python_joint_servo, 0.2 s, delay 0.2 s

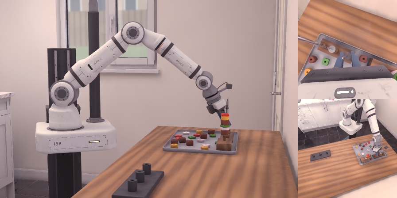R joints -74 44 85 20 23 148, 230 702 88, 0 49 -87, 100 0 0, 22. Torso joints 510. Base. Camera 1973 -103 432, -96 25 -12, 25 97 0
arm.servo_j([-1.292, 0.776, 1.485, 0.347, 0.406, 2.576])
arm.gripper.move(0.022)
torso.move(0.510)
base.move(0.000, 0.000, 0.000)

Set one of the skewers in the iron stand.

arm.servo_j([-1.292, 0.776, 1.483, 0.345, 0.409, 2.579])
arm.gripper.move(0.000)
